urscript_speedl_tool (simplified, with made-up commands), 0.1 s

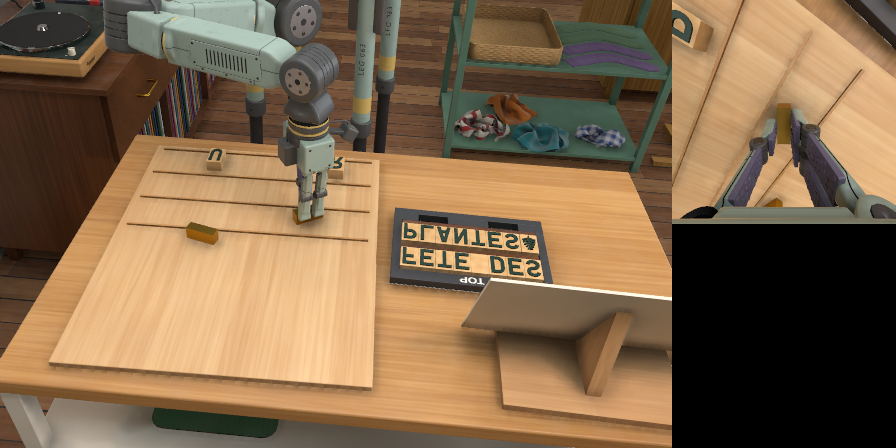R -25 685 874, 0 100 0, 45 1 -89, 16. Base. Camera 728, 2 64 77, 100 -3 0

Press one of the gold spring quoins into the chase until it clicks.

speedl(in_tool([0.000, 0.000, -0.049, 0.00, 0.00, 0.00]), a=5)
rq_move(239)
set_base([0.000, 0.000, 0.00])
